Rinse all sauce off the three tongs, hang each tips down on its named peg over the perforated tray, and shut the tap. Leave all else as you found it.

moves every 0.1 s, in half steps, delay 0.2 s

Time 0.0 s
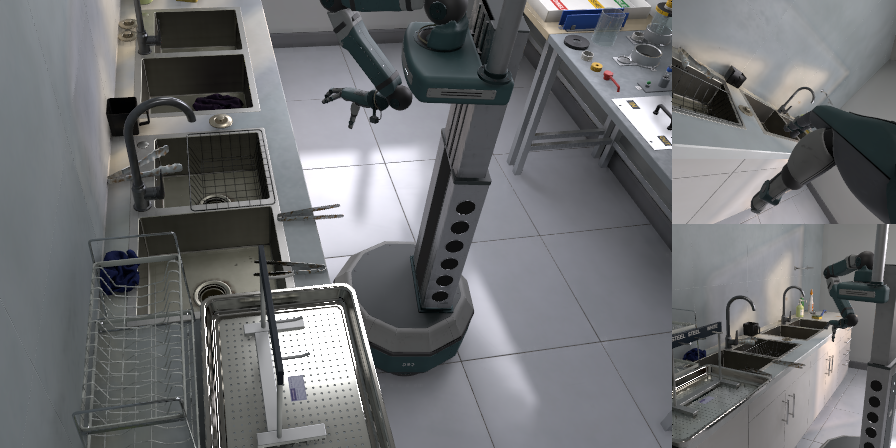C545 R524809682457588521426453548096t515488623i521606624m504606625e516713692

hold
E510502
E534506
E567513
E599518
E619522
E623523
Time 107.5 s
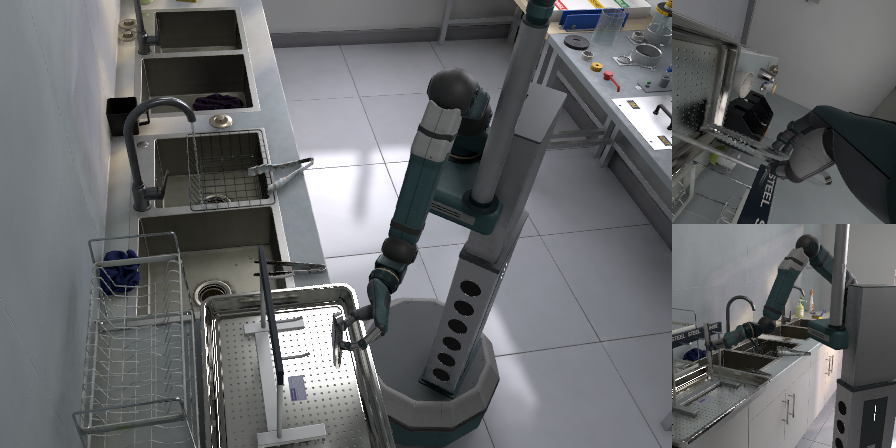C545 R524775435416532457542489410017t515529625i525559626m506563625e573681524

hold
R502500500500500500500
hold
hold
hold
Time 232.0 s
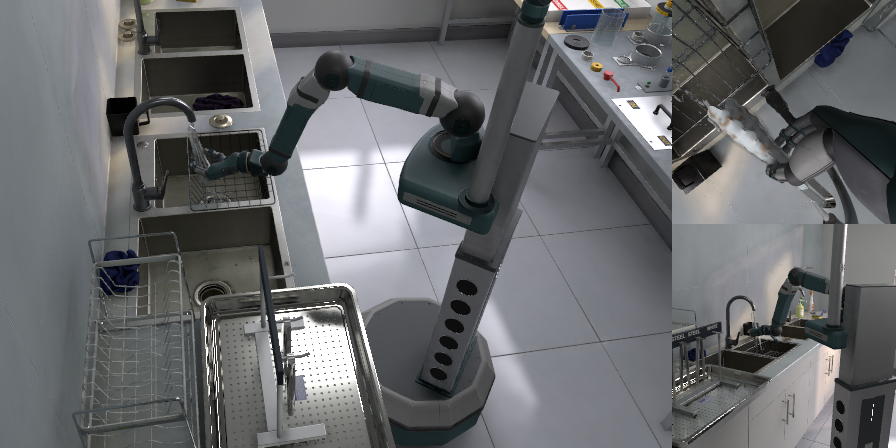C545 R422808616428502569433525430026t515526625i524568625m506565626e515716594

R502498501498500499500
hold
hold
hold
hold
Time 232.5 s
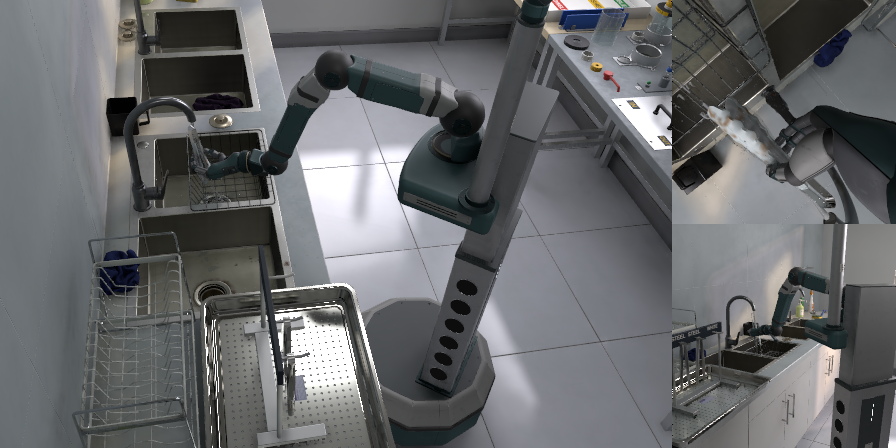C545 R422808616428503570433524430026t515526625i524568625m506565626e515716594

hold
hold
hold
hold
hold
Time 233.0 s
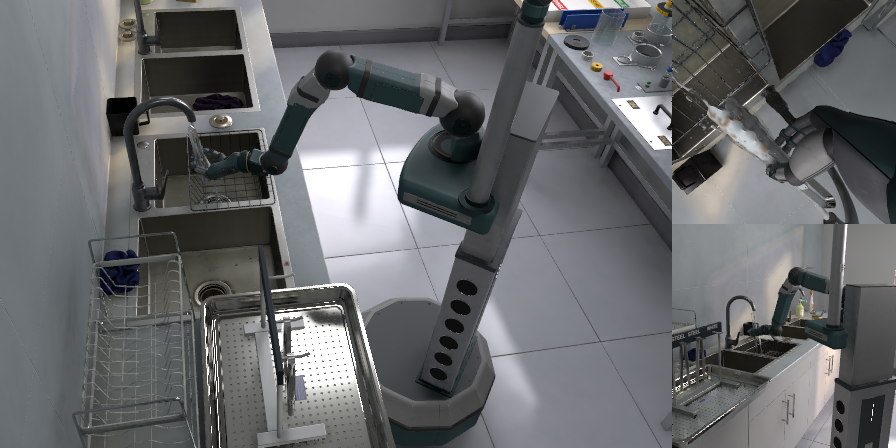C545 R422808616428503570433524430026t515526625i524568625m506565626e515716594

hold
hold
hold
hold
hold
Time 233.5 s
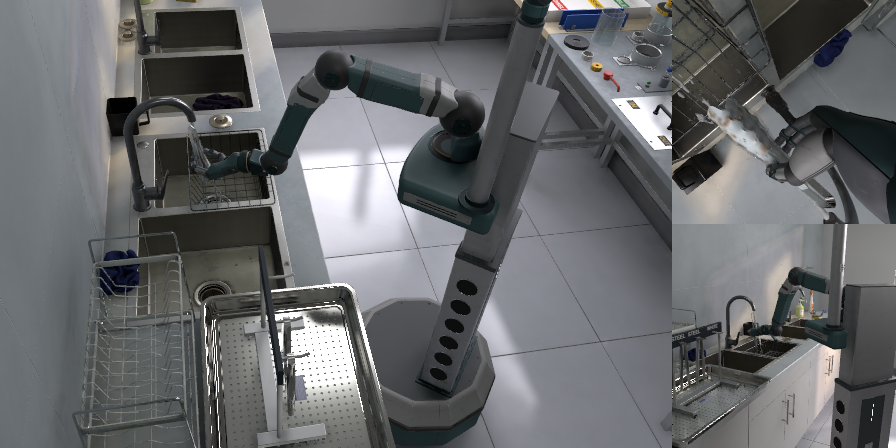C545 R422808616428503570433524430026t515526625i524568625m506565626e515716594

hold
hold
R501500498
R501500496498500499500
hold
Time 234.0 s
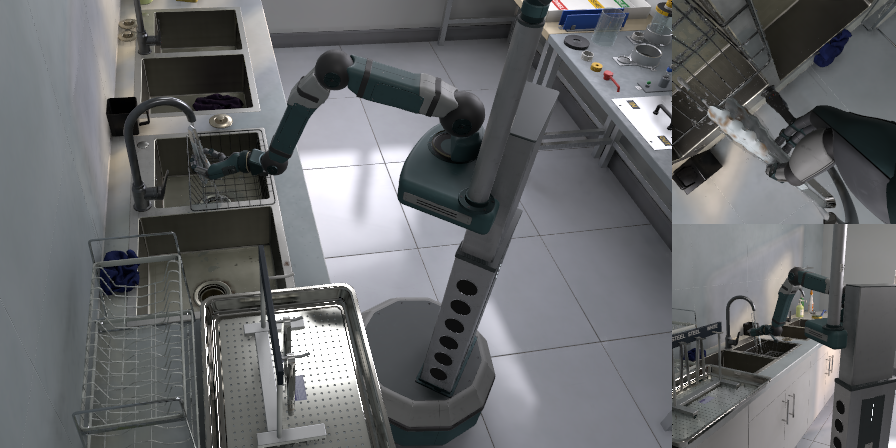C545 R422808616428503570433524430026t515526625i524568625m506565626e515716594

R501498498499500498500
R501500498
R501500498
R501500498498500499500
R501498496
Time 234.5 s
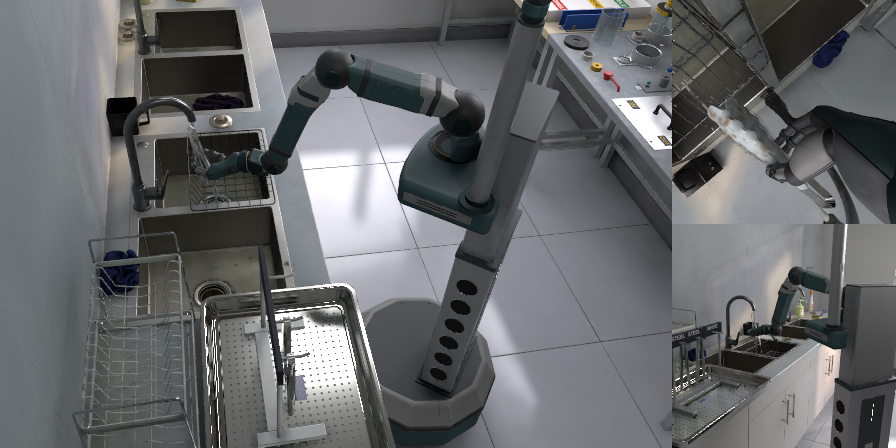C545 R423808615428504569433524429026t515526625i524568625m506565626e515715594

R501498496498500499500
R501500498
R501500498499500498500
R501500498
R501500498
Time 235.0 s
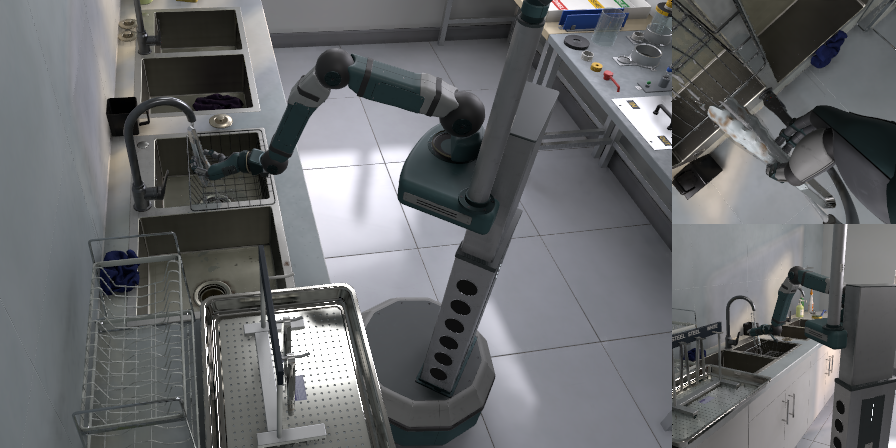C545 R423808615428506569434524429026t515526625i524568625m506565626e516714594

R501500498498500499500
hold
R501500498
R501500498499500498500
R499500498
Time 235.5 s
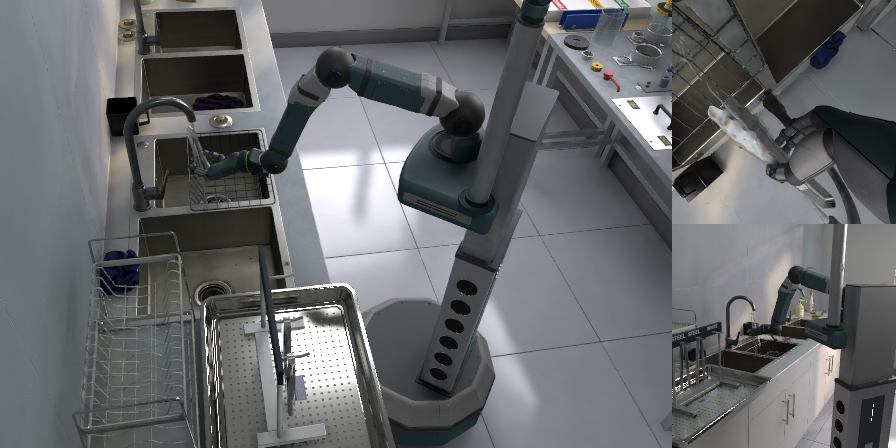C545 R423808614428507569434524429026t515526625i524568625m506565626e516714593

hold
R501500498498500501500
R500502500493502510500
R498506501488502521500
R493506502486502527500
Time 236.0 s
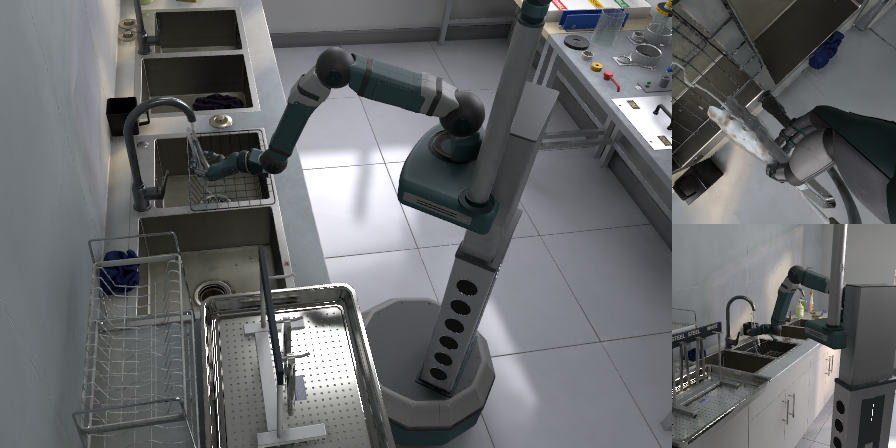C545 R423809613428509569434522428026t515526625i524568625m506565626e516713593

R491502502487502530500
R488496499488500528500
R486494498488500526500
R492496498493500517500
hold
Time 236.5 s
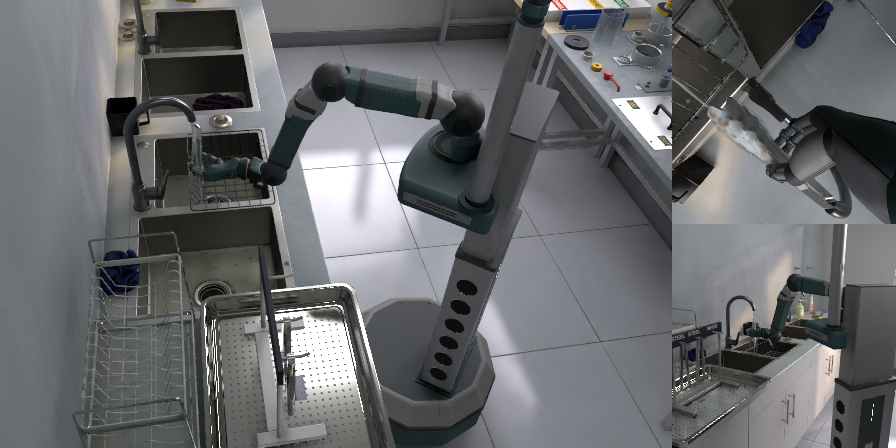C545 R420809614428500570430496428026t515526625i524568625m506565626e514724594

R501498498
R500500500500500500500
R500500500
hold
hold
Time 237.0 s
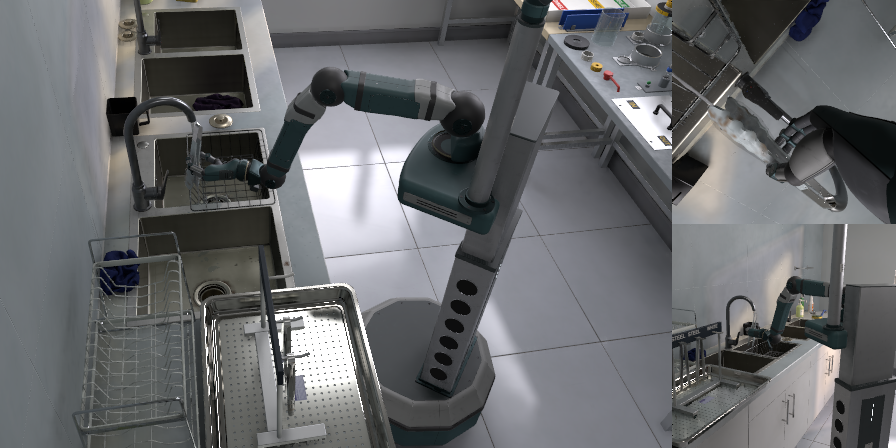C545 R419808614428497570431491428026t515525625i524568625m506565626e513727594

hold
hold
hold
R500500500
R500500500501500498500
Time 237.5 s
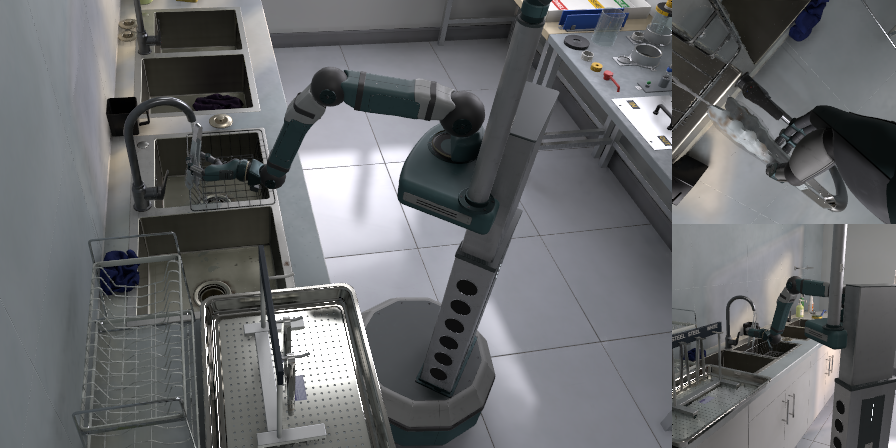C545 R419808614428497570431491428026t515525625i524568625m506565626e513727594

R499502498508500488500
R495504495512498479500
R494502492515498475500
R496502493515498475500
R499500496509498484500
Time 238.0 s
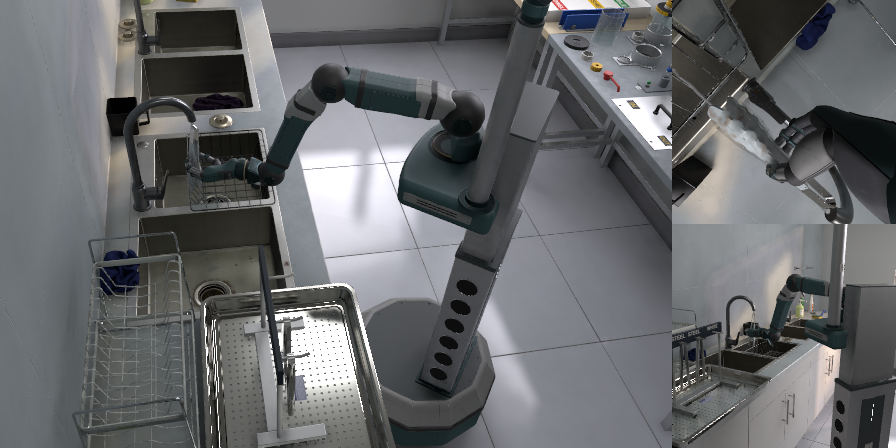C545 R419809613428501569431503428026t515526625i524568625m506565626e514724593

hold
R500500500501500498500
hold
hold
hold
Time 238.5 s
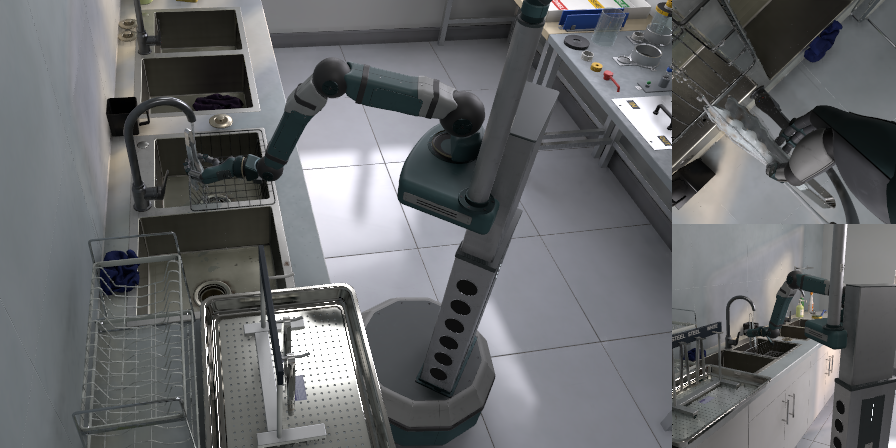C545 R418810612427504568433514427026t515526625i524568625m506565626e514720592

hold
hold
hold
hold
R497498497507498490500
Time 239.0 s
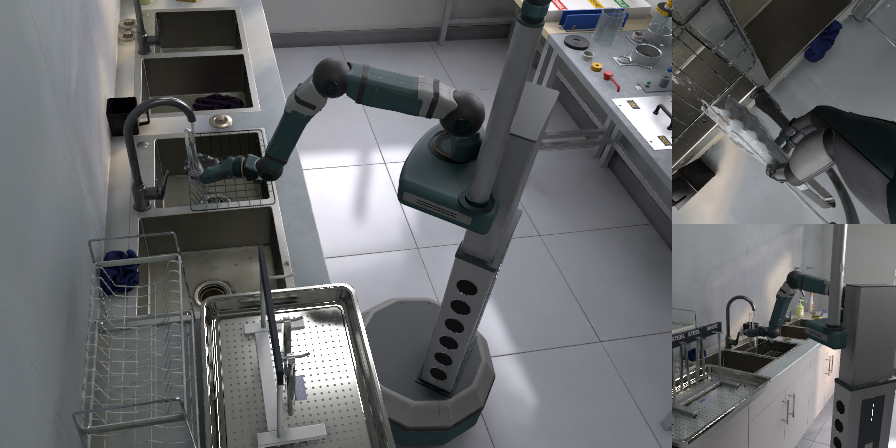C545 R418810612427504568433514427026t515526625i524568625m506565626e514720592

R491498493516496480500
R493496490517494476500
R494496490517494476500
R496498491511496484500
R496500493504498495500
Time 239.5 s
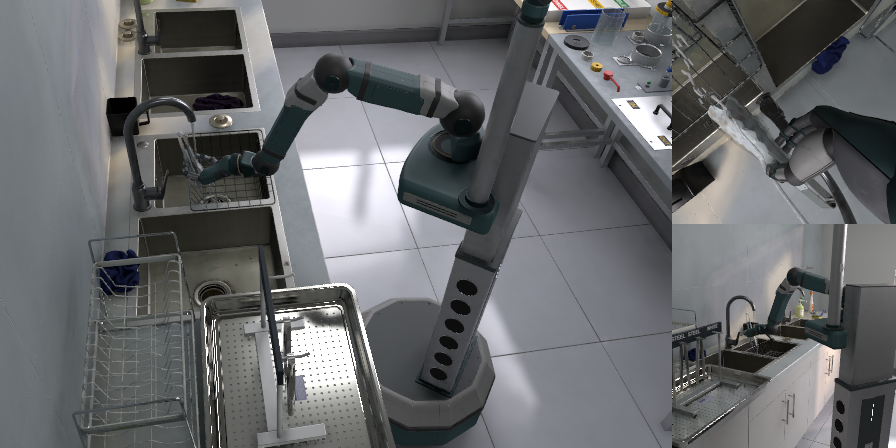C545 R417809610426507567438531428026t515526625i524568625m506565626e515716592

R497500495
R499500498
R501500498
R502500499
R502498499
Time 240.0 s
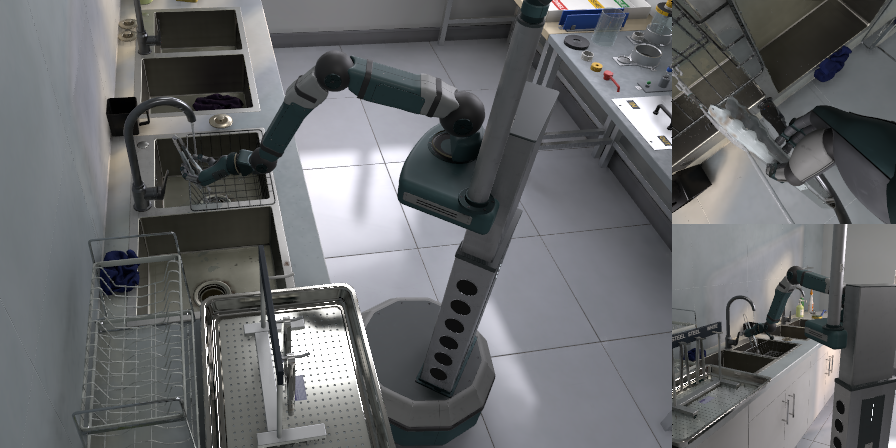C545 R416809609425508565441537428026t515526625i524568625m506565626e515714591

R502498499500500500500
R501498498
R499498498
R497500495
R497500495500500500500
